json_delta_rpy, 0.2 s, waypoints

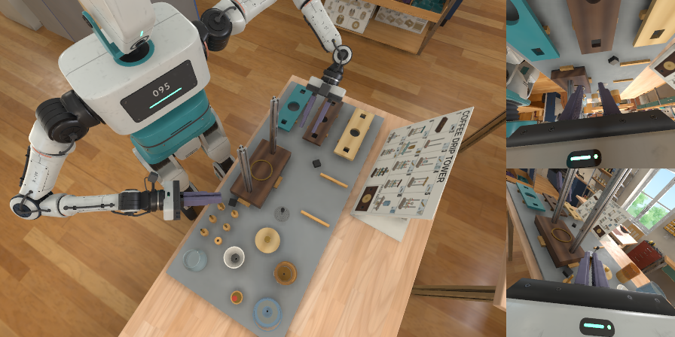R 371 -46 157, 50 81 -31, 84 -36 41, 7. L 364 376 140, 25 -72 -65, 94 35 -2, 38. Base. Camera 668 -91 970, -34 22 -91, 64 77 -5

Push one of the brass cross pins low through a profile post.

{"right": {"position": {"x": -29.7, "y": 42.1, "z": 2.2}, "rotation": {"roll": -2.3, "pitch": -10.8, "yaw": 7.2}, "grip": 0.00}, "left": {"position": {"x": 28.0, "y": 45.7, "z": -15.3}, "rotation": {"roll": 11.2, "pitch": 4.0, "yaw": 0.4}}}
